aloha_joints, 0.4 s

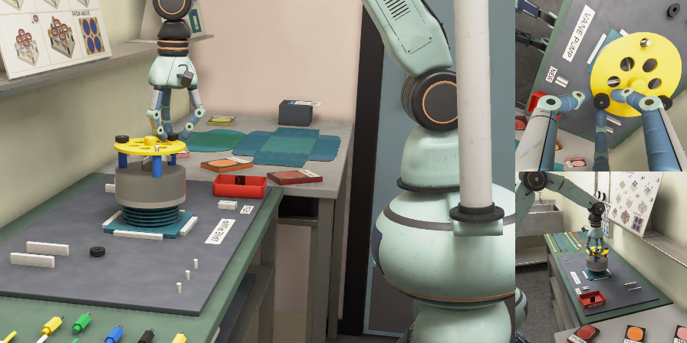R joints -11 18 97 -2 57 8, 479 92 190, 1 0 -100, 100 7 1, 35, tips 0 -26 147, 22 13 147, -22 13 147. Torso joints 286. Base. Camera 67 1431 465, 17 -95 -24, -98 -18 3
[-0.192, 0.322, 1.689, -0.031, 1.001, 0.136, 0.24, 0.000, -0.026, 0.147, 0.022, 0.013, 0.147, -0.022, 0.013, 0.147, 0.286, 0.000, 0.000, 0.000]

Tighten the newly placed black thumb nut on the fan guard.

[-0.192, 0.323, 1.687, -0.033, 1.004, -0.829, 0.24, 0.000, -0.025, 0.147, 0.022, 0.012, 0.146, -0.022, 0.013, 0.147, 0.286, 0.000, 0.000, 0.000]
